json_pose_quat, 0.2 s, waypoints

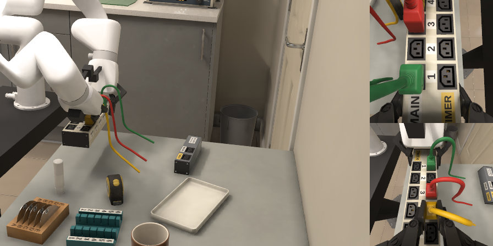R 411 4 181, -5 72 -70, 100 7 0, 21. L 379 158 131, 3 -50 -86, -100 -7 0, 75. Camera 875 -1125 711, -15 90 -41, 98 19 5
{"right": {"position": [0.411, 0.004, 0.181], "rotation": [0.285, -0.628, -0.673, -0.266], "gripper": 0.021}, "left": {"position": [0.379, 0.158, 0.131], "rotation": [0.178, 0.705, -0.659, 0.190], "gripper": 0.075}}

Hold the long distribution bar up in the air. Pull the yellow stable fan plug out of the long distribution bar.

{"right": {"position": [0.410, 0.005, 0.183], "rotation": [0.271, -0.627, -0.679, -0.269], "gripper": 0.000}, "left": {"position": [0.378, 0.158, 0.131], "rotation": [0.174, 0.706, -0.661, 0.184], "gripper": 0.065}}
